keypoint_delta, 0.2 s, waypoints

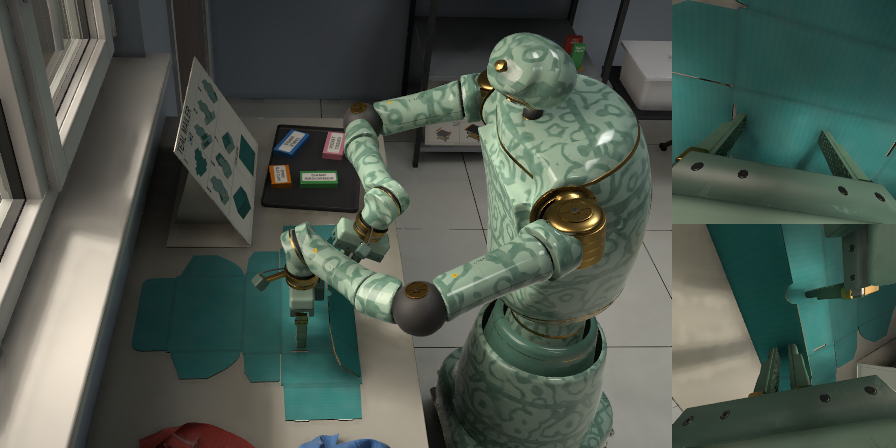R 51 1171 1278, -41 91 -2, -91 -42 -3, 13. L -30 1206 1158, -2 100 0, -5 0 100, 100. Base. Camera 1941, 2 63 78, 100 -4 0

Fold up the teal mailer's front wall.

R540500509522510503478490501 L500512499503499506502501497 B500500500
